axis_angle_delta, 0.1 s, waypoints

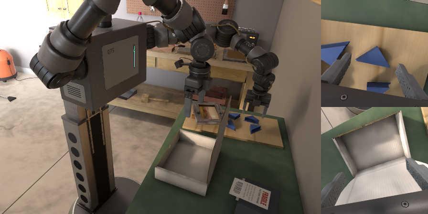R 455 -8 1121, 0 0 -100, 0 100 0, 110. L 613 429 921, -2 15 -99, 99 12 0, 82. Base. Camera 699 -685 1525, -42 75 -50, 86 51 4

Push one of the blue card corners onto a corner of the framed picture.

right position: 0.1 -0.2 0.0; rotation: 0.78 0.61 -0.14 0.1
left position: 0.1 -0.2 0.0; rotation: -0.42 0.90 0.06 0.3
base: 0.0 0.0 0.0
